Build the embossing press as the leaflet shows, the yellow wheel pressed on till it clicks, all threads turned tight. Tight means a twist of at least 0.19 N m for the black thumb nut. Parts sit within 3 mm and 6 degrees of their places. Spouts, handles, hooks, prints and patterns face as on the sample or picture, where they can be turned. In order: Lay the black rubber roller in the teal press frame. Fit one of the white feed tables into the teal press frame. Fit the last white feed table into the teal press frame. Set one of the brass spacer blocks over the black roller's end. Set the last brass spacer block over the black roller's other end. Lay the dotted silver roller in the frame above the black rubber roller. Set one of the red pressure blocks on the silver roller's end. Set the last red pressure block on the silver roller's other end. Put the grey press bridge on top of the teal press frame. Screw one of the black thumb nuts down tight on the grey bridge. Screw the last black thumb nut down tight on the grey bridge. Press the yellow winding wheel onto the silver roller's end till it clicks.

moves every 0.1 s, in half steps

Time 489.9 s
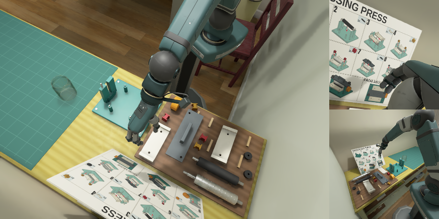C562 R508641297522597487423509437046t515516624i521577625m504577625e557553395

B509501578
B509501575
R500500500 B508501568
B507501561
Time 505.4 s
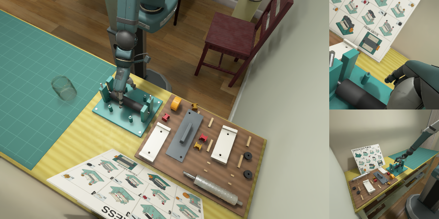C562 R479673354518598488453498412063t516493624i515598626m506543574e492552439

R515432489499492504500t499507500
R528416479498486506500t500505500
R546418465497478510500t500508501i500497501m500500499
R558432457495470515500t500502500i500501500m500501500
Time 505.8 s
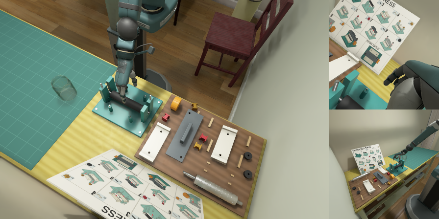C562 R484657350515598488462494408051t515501624i515591626m506543574e495548448

R567450452496466517500i500501500
R570464449494466516500
R571476450494468516500
R573484449493468518500m500499500
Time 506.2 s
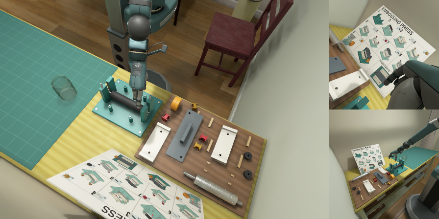C562 R497649340505599487486487402051t515502624i515592626m506544574e499548446

R573490449493468518500
R574494447493468518500
R577496453491468516500
R582500457490468518500
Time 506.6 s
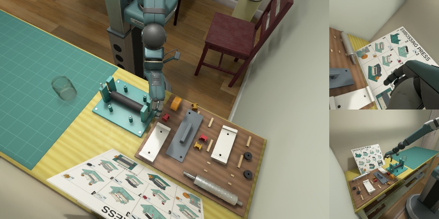C562 R512647329496598482511483402051t515502624i515592626m506543574e503552439

R588500462489468516500
R591500465489468516500
R593502474489468516500
R597504483489468516500
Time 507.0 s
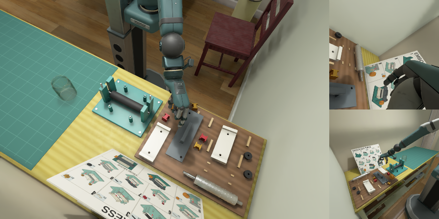C562 R529648321489596473536479409051t515502624i515592626m506543574e509555434

R600506485489468516500
R601508484489468516500
R601514484489470516500
R602518485487470515500
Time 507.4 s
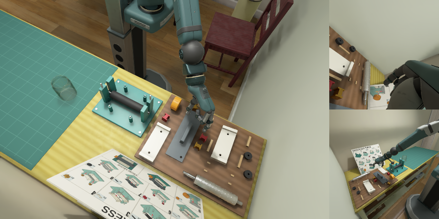C562 R549649317485591463558478422051t515502624i515592626m506543574e516560429

R604524486484470515500
R604532486484470515500
R601542486485472514500
R597552485485474514500
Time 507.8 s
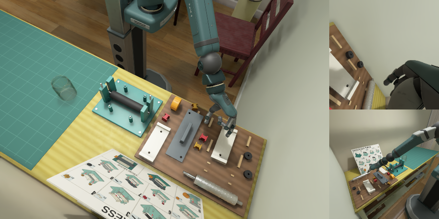C562 R570655313484585450575478438051t515502624i515592626m506543574e525568423

R587566488487476512500
R577578490488480511500
R556586493491484508500
R538590496492490506500
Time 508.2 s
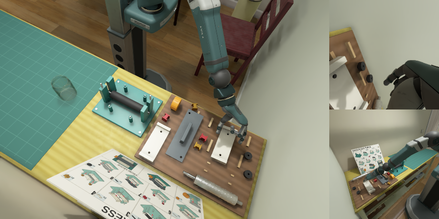C562 R585671310484579441585481451051t515502624i515592626m506543574e534581416

R523578498
R513556500497498500500
R506530502
R502512501
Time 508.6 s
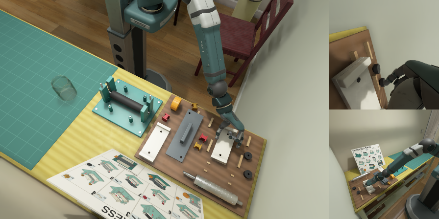C562 R588683310485578439587481454051t515502624i515592626m506543574e537589413

R500502500500500500500
hold
hold
R499510502
R499524502502500501500
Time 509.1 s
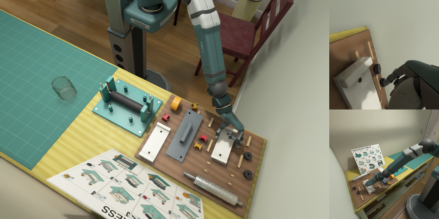C562 R588684310485578439587481454051t515502624i515592626m506543574e537590412

R500532500
R501528498
R500516500
R499506502
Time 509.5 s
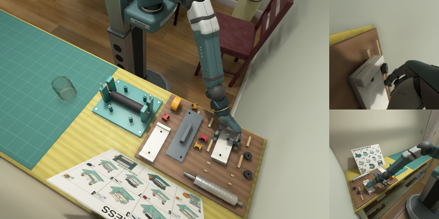C562 R588689310485578440587482454051t514502624i515592626m506543574e538593411

hold
R500502500
Rt501504500i500498499
R500504500t501506500i500497499
R499506502501500498500i500496500
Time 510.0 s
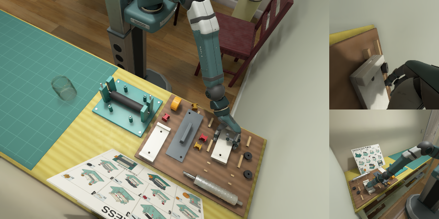C562 R588689310484578440587482454047t514504624i515590625m506543574e538593411

R500504500t501506500i500494500
Rt502506500i500493500
Rt502506500
Rt502505500i500497500
Rt502510500i500493500m500500498
Rt502515500i501487500m500500497
Rm500500497
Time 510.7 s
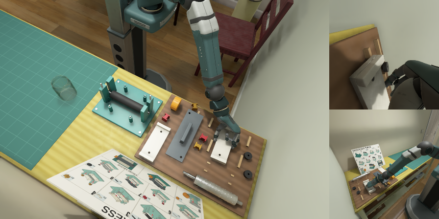C562 R587690310484579440587482454041t513508624i515584625m506543572e538593411

Rt503516499i501486499m500500497
Rm500500497
R502502501500500500500t503515499m500500497
Rm500500497
hold
R502482501m500500497
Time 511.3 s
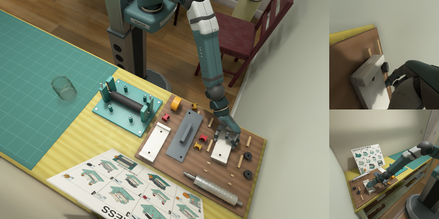C562 R587689310484579440587482454040t514509624i515585625m506543567e538593411

R500456500
R497424500t502515499i501486499m500500497
R490404502500502500500t501512499i501489499m500501498
R478394505t500510499i500491499
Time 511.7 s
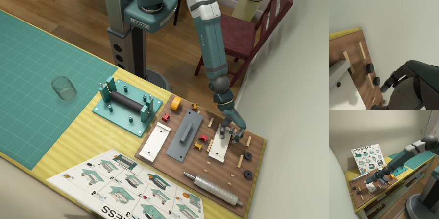C562 R586673310484578440587482453014t516526623i516567624m506544564e536585415

R471404504500504500500t499499501i499499501m500500510
R479446503t499498502i498501502
Rt499499501i499500501
Rt500503500i500496500
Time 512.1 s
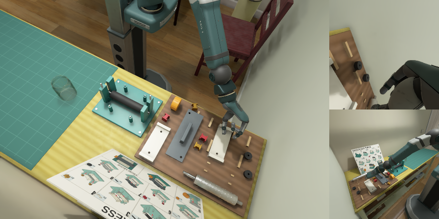C562 R583664311483579440586482452013t515527624i515566625m506543574e532576419

R500500500t500505500i500494500
Rt500505500
Ri500495500
Rt500504500i501494500
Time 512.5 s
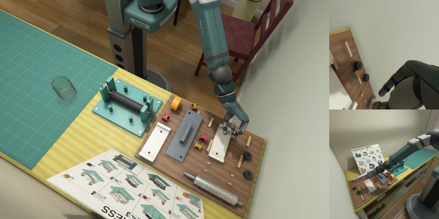C562 R583663311483579440586482452005t515532624i515560626m506544574e532576419

Rt500504500i501494500
R500500500t500504500i501494500
Rt500504500i501494500
Rt500504500
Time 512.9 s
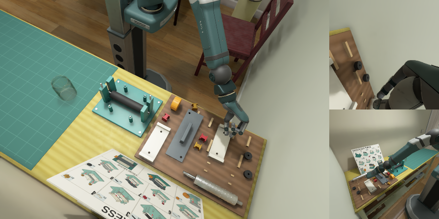C562 R583664311483579440586482452000t515536624i517553626m506544574e532576419

R501496498502500501500t500490500i499510500
R503490500507500504500t500477500i499521499
R507490501515500507500t500466500i499537499
R509500502522498511500i499531500
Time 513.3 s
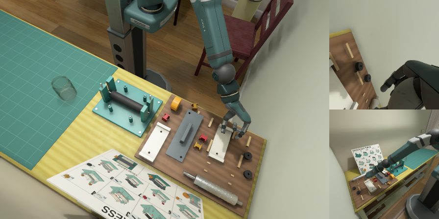C562 R583662311481582446587488451035t515512625i516580626m506544574e532576419

R509524502522498511500
R507558501518498510500i500506499
R506582500512498508500
R503586500
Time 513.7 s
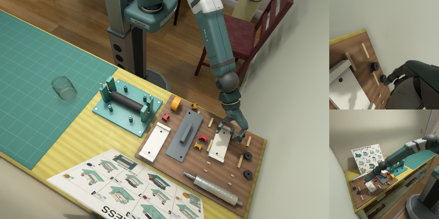C562 R584675311476586456588500452050t515502624i515591625m506544574e535583415

R502574501503500500500i500501500
R502556501
R502534501500500500500
R502514501
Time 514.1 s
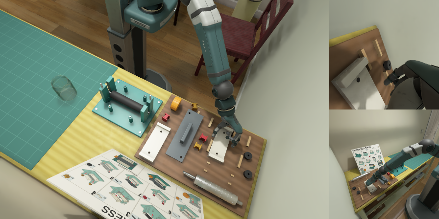C562 R585685312475586456587500451051t515502624i515592625m506544574e536590412

R500504500
R500500500
hold
R500506500
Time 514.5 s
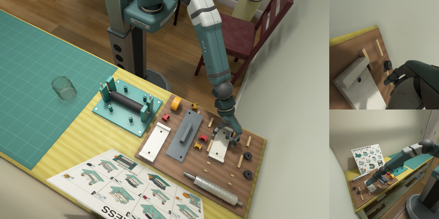C562 R585685312476586456587500451051t515502624i515592625m506544574e537590412

R500518500
R500528500
R500530500
R499522502
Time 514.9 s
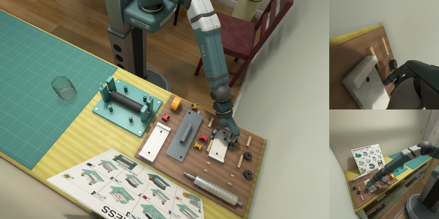C562 R585691312475586456587500451051t515502624i515592625m506544574e537593411

R499510502
hold
hold
R501504498t500504500i500494500
R501506498t500505500
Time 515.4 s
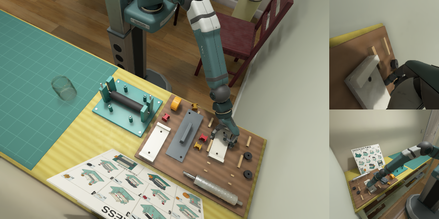C562 R584691312475586456587500451049t515503624i515590625m506544574e537594410

Ri500494500
R502506501502500501500t501505500i500494500
Rt501505500i500494500
Rt501505500i500493500
Rt501505500
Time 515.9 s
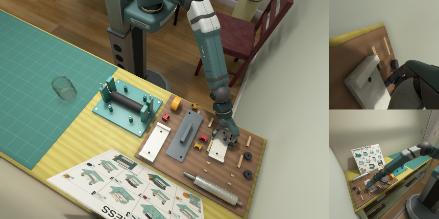C562 R585691312475586456587500452044t514506624i514586625m506544574e537594410

Rt501500500i501493500
Rt502506500
Rt502512500i502488500m500500497
Rt502519499i502483499
Rm500500497
Rt502519499i502484499m500500497
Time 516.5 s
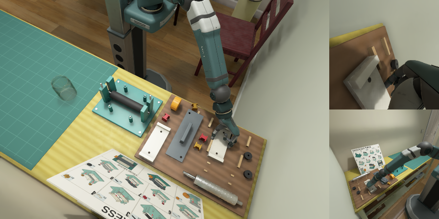C562 R585691312475586456587500452042t514507624i514584625m506544571e537594410

R500500500m500500497
R500480500m500500497
R499454502
R496420502i502483499m500500497
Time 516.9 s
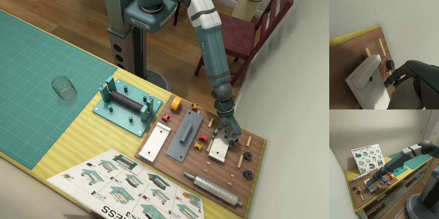C562 R585686312475587457587501452041t515508624i515584625m506544568e537592411

R490400502
R480390502500502500500
R468394504500504500500t500517499m500500497
R452398507500506500500
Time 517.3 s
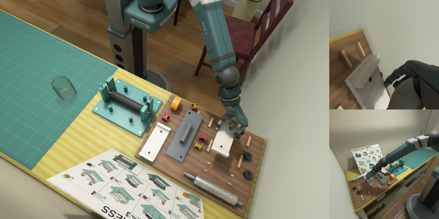C562 R580664313474586457587500450041t515508624i516584626m506544564e533579417

R438406510500508500500
R427414511500510500500m500501499
R417424514500512500500
R410434513502514501500
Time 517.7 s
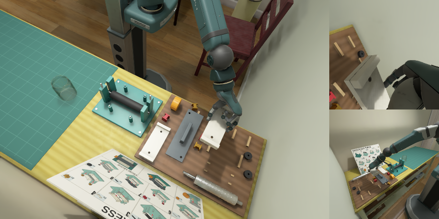C562 R565647315472586458583500444042t515508624i516584626m506545563e524566425

R403444515502514501500
R399452514502514501500
R395458515500516500500
R392464516500518500500
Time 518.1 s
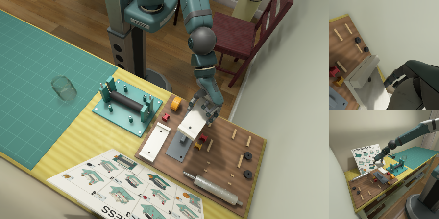C562 R544637319467587462576500435042t515508624i516584626m506545563e516557433

R390470514500518500500
R389476516502518501500
R389480516502518501500
R386482516500518500500
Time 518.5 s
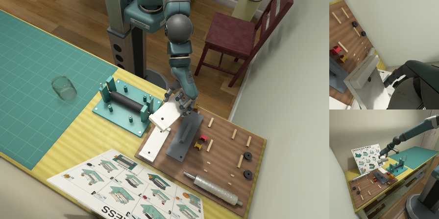C562 R522633323463587467567500426042t515508624i516584626m506545563e508552439

R386486516500520500500t502518499
R385490517500520500500
R386492516500520500500
R386492516500520500500
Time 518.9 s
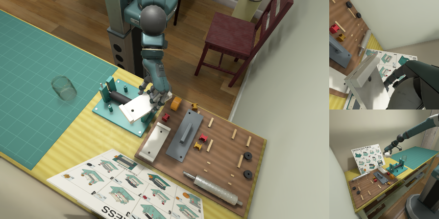C562 R499631326459587472556500417042t516508625i516584626m506545563e502549444

R387494522502520501500
R395498539502518501500
R405500558500518500500
R414502573499518502500
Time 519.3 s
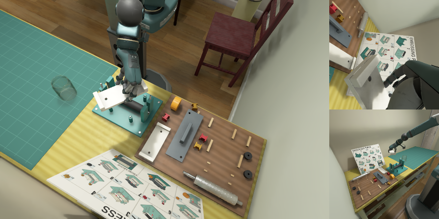C562 R479631336455587478544500410041t516508625i516584626m506545563e498547450

R418504580500518500500
R421510583500518500500
R421514583502520501500
R421518583502520501500
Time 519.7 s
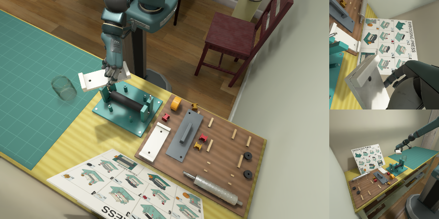C562 R463633353453587484532500405041t516508625i516584626m506545563e496543461

R423522581502520501500
R424530580500522500500
R425536578500522500500
R428544575502522501500
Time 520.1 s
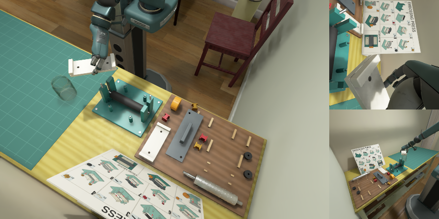C562 R449640369451587491517499401041t516508625i516584626m506545563e496542468

R430552572502520501500
R433564569502520501500t500517498
R437572564502520501500
R445582555500518500500
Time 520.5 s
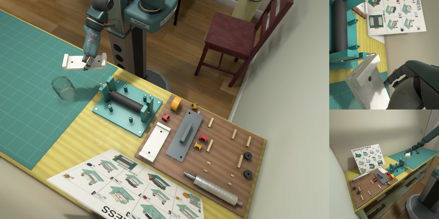C562 R436653383450586498503500400041t516508624i516584626m506545563e492543466

R451590548500516500500
R461598540502512501500
R470602532502510501500
R478600523500508500500
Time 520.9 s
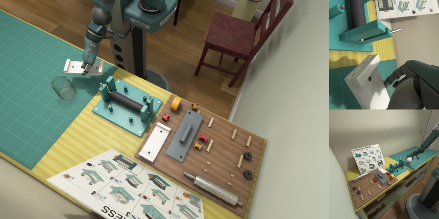C562 R429674390450586503494500400041t516508624i516584626m506545563e481548454

R487594515
R494576508
R496556505
R499528502500500500500
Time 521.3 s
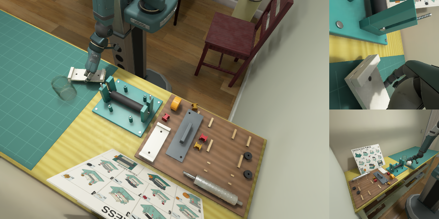C562 R428689392450586504493500400041t516508624i516584626m506545563e471557442

R502508501
hold
hold
R499514502499498504500
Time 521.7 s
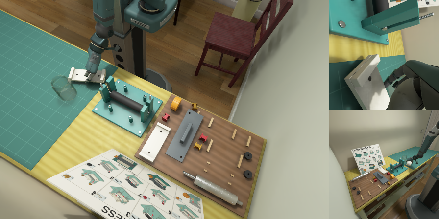C562 R428689392450586504493500400041t516508624i516584626m506545563e470558441

R497528503499496507500
R497524503501502498500
R497508500499512486500
R497498500497520479500
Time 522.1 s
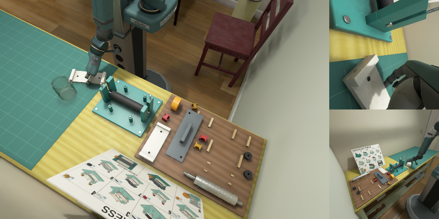C562 R427693392453588505489500401041t516508624i516584626m506545563e467560438

R494496500495526475500
R493496499495528475500
R494496500495528475500
R494498500494528476500
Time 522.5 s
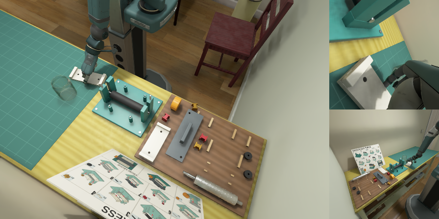C562 R427693393471595509469500405041t515508624i516584626m506545563e467559440

R494498500493530478500
R496500502491530479500
R496498502490530481500
R496498502489532482500
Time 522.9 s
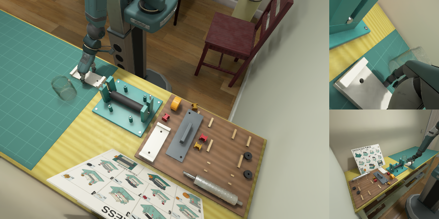C562 R427693393487599507450500414041t515508624i516584626m506545563e467559441

R495500503487532481500
R496500505489532482500
R497500503487530484500
R497498503485530484500
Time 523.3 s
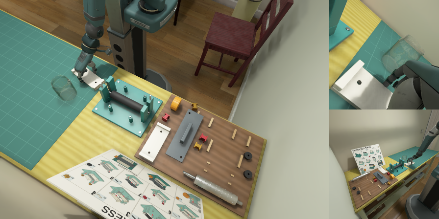C562 R426693393501600499431500427041t515508624i516584626m506545563e466559442

R498500506485532484500
R498500506483532486500
R499500504483530486500
R499500504482528487500
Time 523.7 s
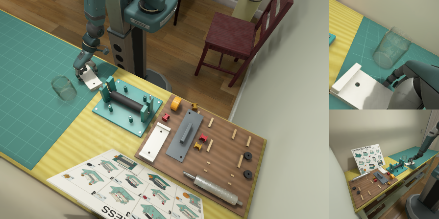C562 R426693393509599486417500444041t515508624i516584626m506545563e465559442

R499500504484526489500
R500502506487522491500
R500500503490514494500
R499500502494508498500
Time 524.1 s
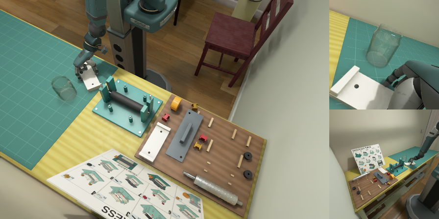C562 R426693394512596475410500456041t514508624i516584626m506545563e464560442

hold
hold
hold
R503474500
R503444500
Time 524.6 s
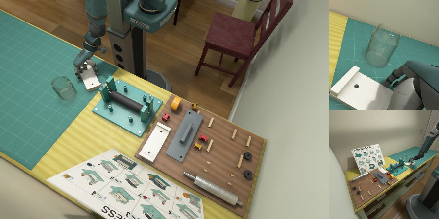C562 R426692394512596475410500457041t515508624i516584626m506545563e465559443

R504416498
R505400497500498500500
R510390495
R514386493500496500500
